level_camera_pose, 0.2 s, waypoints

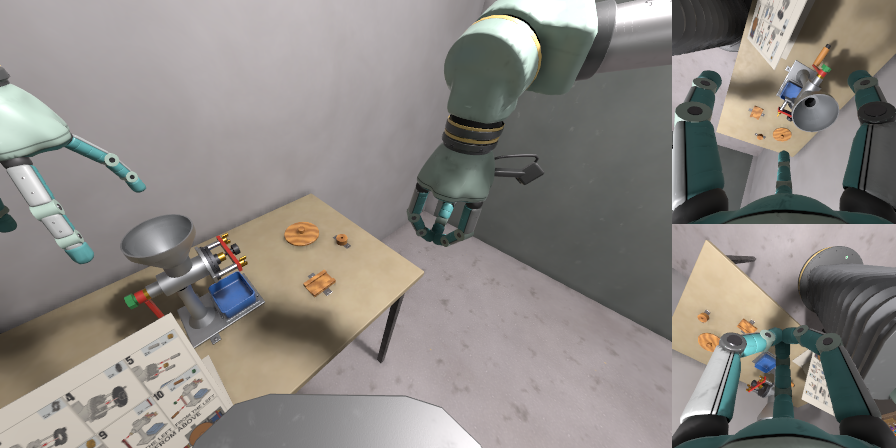R 157 270 290, 0 100 0, -57 0 -82, 0, tips 0 -9 144, 6 1 143, -6 1 143. L -332 200 251, 0 100 0, -99 0 -17, 142, tips 0 82 146, 70 -41 147, -71 -41 146. Base. Camera 1469, 0 65 76, 100 0 0
R539567323500600500443500418000t500500500i500500500m500500500 L417550313500600500401500483142t500500500i500500500m500500500 B500500500

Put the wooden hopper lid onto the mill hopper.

R539567323500600500443500418002t500499501i501501501m499500501 L417550313500600500401500483141t500501500 B512480566
